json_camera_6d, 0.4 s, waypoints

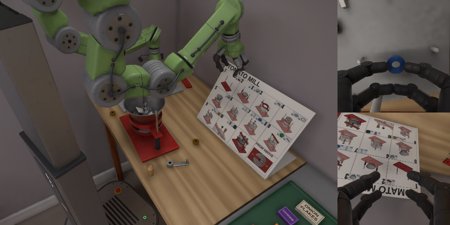R 244 -171 951, 22 57 79, -72 -45 53, 43, tips 19 -29 146, 18 30 146, -18 30 146, -18 -30 146. L -76 -208 1393, 1 76 65, -30 -62 72, 21, tips 18 21 132, 18 -16 131, -18 -6 127, -18 6 127. Base. Camera 794, 0 -76 -65
{"right": {"position": [0.244, -0.171, 0.951], "rotation": [-0.655, 0.685, -0.318, -0.723, -0.448, 0.525], "gripper": 0.043, "thumb": [0.019, -0.029, 0.146], "index": [0.018, 0.030, 0.146], "middle": [-0.018, 0.030, 0.146], "ring": [-0.018, -0.030, 0.146]}, "left": {"position": [-0.076, -0.208, 1.393], "rotation": [-0.954, 0.201, -0.223, -0.300, -0.620, 0.725], "gripper": 0.021, "thumb": [0.018, 0.021, 0.132], "index": [0.018, -0.016, 0.131], "middle": [-0.018, -0.006, 0.127], "ring": [-0.018, 0.006, 0.127]}, "base": [0.000, 0.000, 0.000]}

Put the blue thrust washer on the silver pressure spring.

{"right": {"position": [0.244, -0.171, 0.951], "rotation": [-0.655, 0.686, -0.317, -0.723, -0.449, 0.525], "gripper": 0.044, "thumb": [0.019, -0.030, 0.146], "index": [0.018, 0.030, 0.146], "middle": [-0.018, 0.030, 0.146], "ring": [-0.018, -0.030, 0.146]}, "left": {"position": [-0.026, -0.213, 1.242], "rotation": [-0.861, 0.334, -0.384, -0.509, -0.559, 0.654], "gripper": 0.006, "thumb": [0.018, 0.012, 0.127], "index": [0.018, -0.003, 0.125], "middle": [-0.018, -0.003, 0.125], "ring": [-0.018, 0.003, 0.125]}, "base": [0.000, 0.000, 0.000]}
